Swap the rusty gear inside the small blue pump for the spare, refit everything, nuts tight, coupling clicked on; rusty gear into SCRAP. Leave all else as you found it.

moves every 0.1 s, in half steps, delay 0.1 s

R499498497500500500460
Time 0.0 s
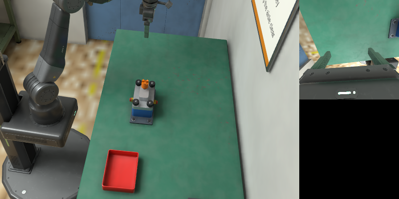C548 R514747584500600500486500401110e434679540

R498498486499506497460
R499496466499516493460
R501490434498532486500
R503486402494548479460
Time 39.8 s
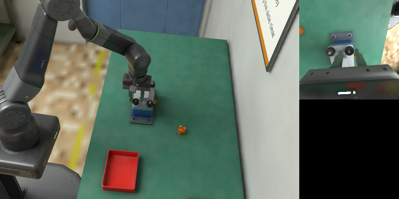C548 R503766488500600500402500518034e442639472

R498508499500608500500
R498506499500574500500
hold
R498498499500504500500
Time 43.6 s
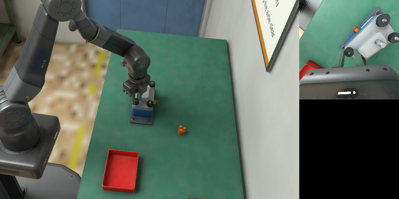C548 R503767488500600500564500576026e443639473

R498498499
hold
R498496499
R498480499
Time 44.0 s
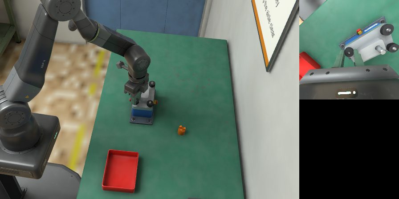C548 R503767488500600500554500584026e443639473

R498460499
R498450495500502500500
R497452488500508500500
R496470480500536500500
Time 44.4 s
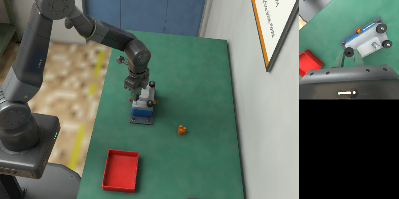C548 R503759487500600500555500584026e439636470

R495490473500568500500
R497510465500592500500
R496522458500602500500
R496534454500606500500
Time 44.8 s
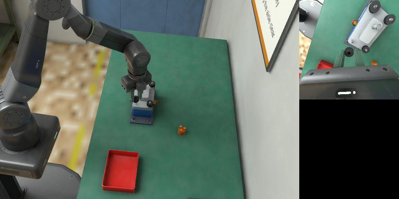C548 R502758481500600500590500543026e437635467

R494542453500606500500
R494548453500606500500
R496548454500606500500
R496548454500608500500
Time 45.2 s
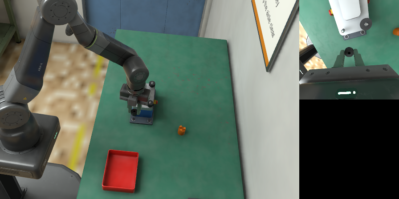C548 R501768471500600500594500465026e442637465

R493548454498606499500
R494542462498596499500
R495538469500582500500
R497540479500552500500
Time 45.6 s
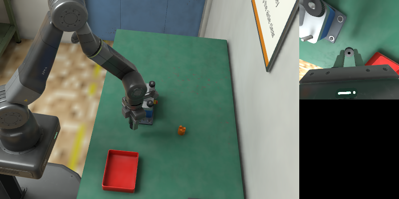C548 R501778462500600500544500410026e450641463

R497544488501522498500
R497538496
R498524499500500500500
R498512499
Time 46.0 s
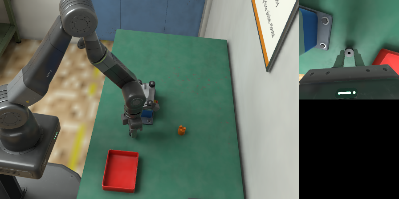C548 R500787460500600500528500404026e457646464

R498502499500500500500
hold
hold
R496500498500500500510
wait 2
R498500499
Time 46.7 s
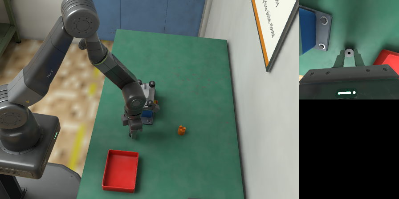C548 R500788460500600500528500404026e458647464

hold
hold
R498492499
R498474499
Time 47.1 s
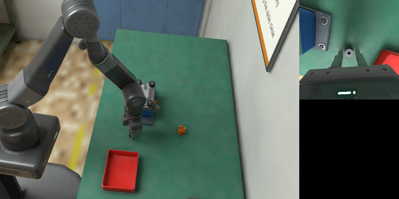C548 R500788460500600500528500404036e458647464

R501454503500508500500
R505440512501530498500
R513438524500556500500
R521444535500580500500
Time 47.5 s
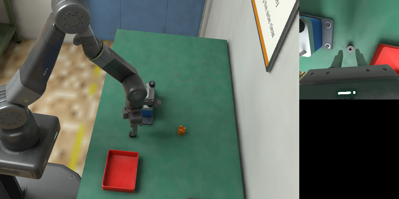C548 R502778462500600500513500401036e452642463

R525452541500594500500
R526454544500600500500
R526456542500602500500
R526462542500602500500
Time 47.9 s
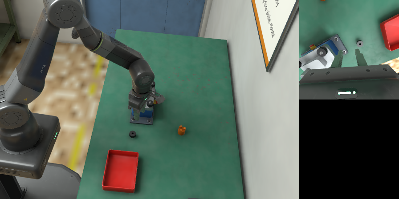C548 R508767471500600500445500416036e447639465

R526468542502602501500
R526472544503602499500
R523478540501598498500
R521484535500590500500
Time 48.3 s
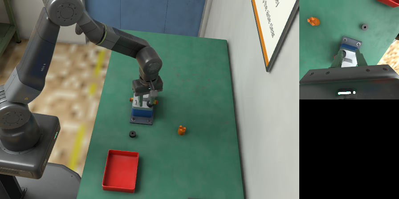C548 R514761480500600500403500478036e446639467

R519492529500576500500
R512504521500552500500
R505520512500530500500
R502534505
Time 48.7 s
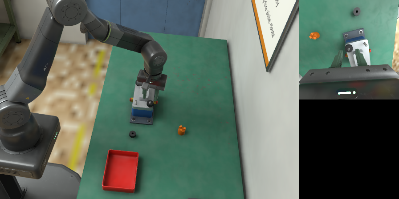C548 R517761486499600500403499526036e448642471

R500538500501502498500
R496530498
R496518498
hold
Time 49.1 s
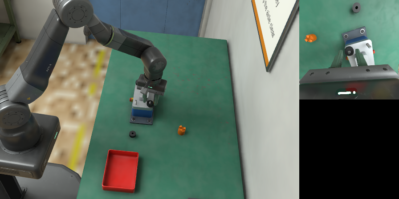C548 R518768487500600500404500529036e452645473

hold
hold
R499498497500500500464
hold
hold
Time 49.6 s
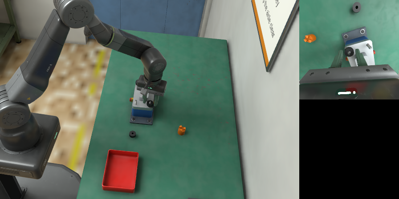C548 R518769487500600500404500529036e452645473

R496498498
hold
hold
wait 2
R498498499500482500500
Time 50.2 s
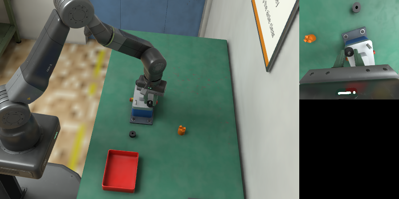C548 R518769487500600500404500529027e452645473

R498498499500438500500
R498498499500400500500
R498498499500386500500
R498498499500384500500
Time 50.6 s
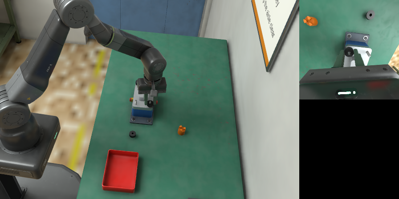C548 R518769487500600500403500477027e452645473

R498498499500384500500
R498498499500384500500
R498498499500384500500
R498498499500384500500
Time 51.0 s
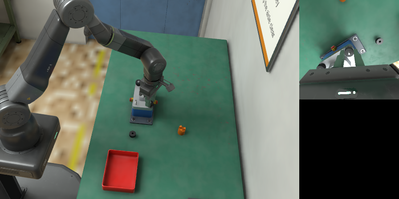C548 R518769487500600500455500411027e452645473

R498498499500384500500
R498498499500384500500
R496498498500382500500
R496498498500382500500
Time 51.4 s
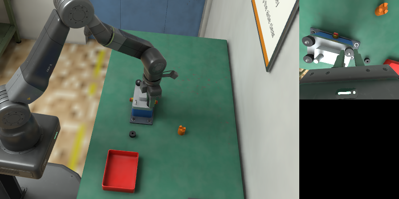C548 R518768487500600500540500408026e452645473

R496498498500382500500
R496498498500384500500
R497498496500384500500
R497498496500384500500
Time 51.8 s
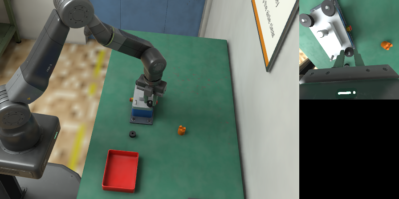C548 R518768487500600500596500472026e452645473

R499498497500384500500
R499498497500384500500
R499498497500384500500
R499498497500384500500
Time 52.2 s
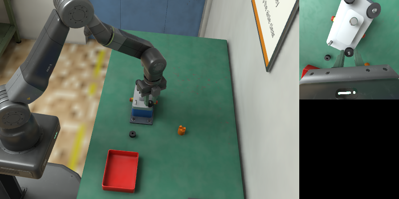C548 R518768487500600500583500556026e452645473

R499498497500384500500
R499498497500402500500
R499498497500446500500
hold
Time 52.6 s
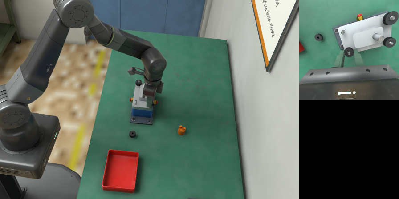C548 R518768487500600500522500598026e452645473

hold
R499498497501500498510
R499498497501500498508
R499498497500502500500
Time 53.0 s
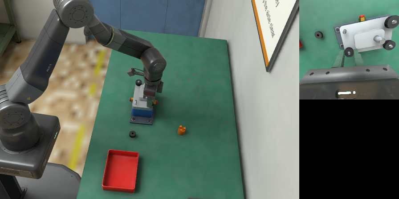C548 R518768487500600500519500598026e452645473

hold
R498498499500504500500
R498496499500536500500
R498492499500580500500
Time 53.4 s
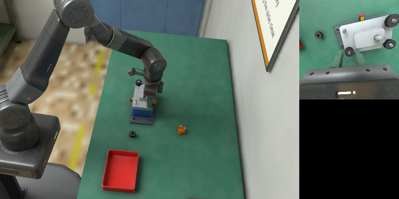C548 R518768487500600500524500597034e452645473

R496490498501604498500
R496490498501610498500
R496490498500610500500
R498490499500608500500
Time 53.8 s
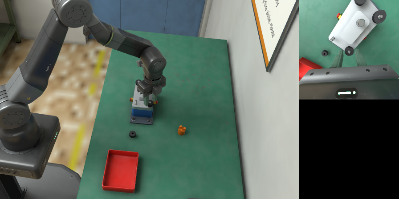C548 R518767487500600500585500553034e451644473

R498494499500608500500
R498496499500610500500
R498498499500610500500
R498498499500608500500
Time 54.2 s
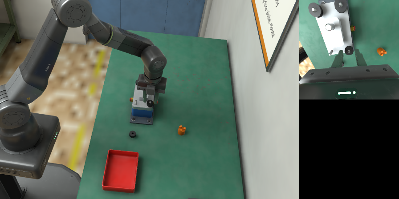C548 R518766487500600500597500474034e451644472

R496498498500608500500
R496498498500610500500
R498498499501610498500
R499498497501608498500
